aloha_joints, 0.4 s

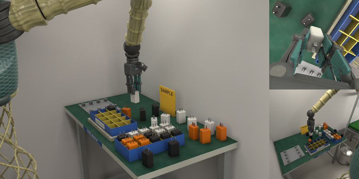R joints 114 38 34 105 -79 -46 -27, 707 -267 176, 0 0 -100, -99 16 0, 29. Torso joints 845. Base. Camera -500 -1354 674, 71 64 -29, 66 -75 -5
[1.982, 0.669, 0.585, 1.840, -1.384, -0.809, -0.474, 0.26, 0.845, 0.000, 0.000, 0.000]

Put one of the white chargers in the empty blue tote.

[2.001, 0.542, 0.584, 1.995, -1.473, -0.746, -0.051, 0.16, 0.844, 0.000, 0.000, 0.000]
